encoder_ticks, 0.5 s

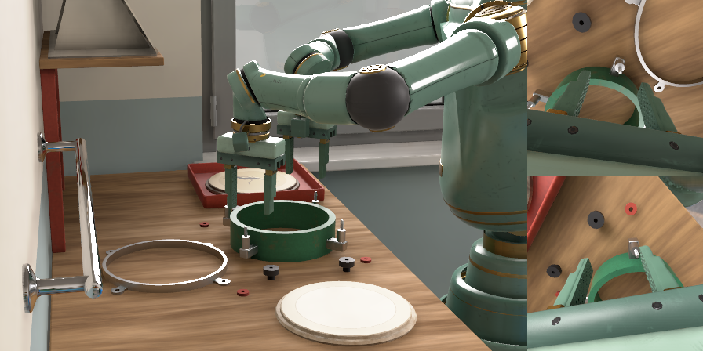R joints 85 8 -88 96 -143 113 158, 428 32 109, 0 -1 -100, -96 29 0, 61. L joints 84 55 -82 103 111 -104 -26, 503 285 113, 1 0 -100, 96 -28 1, 60. Torso joints 255. Base. Camera 279 1728 583, 13 -95 -28, -99 -14 0
3015,2134,1052,3145,418,3334,3844,61,3005,2669,1115,3219,3309,870,1751,60,255,0,0,2048

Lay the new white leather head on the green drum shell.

3015,2133,1051,3145,418,3335,3844,61,3004,2670,1115,3219,3309,870,1751,60,255,0,0,2135
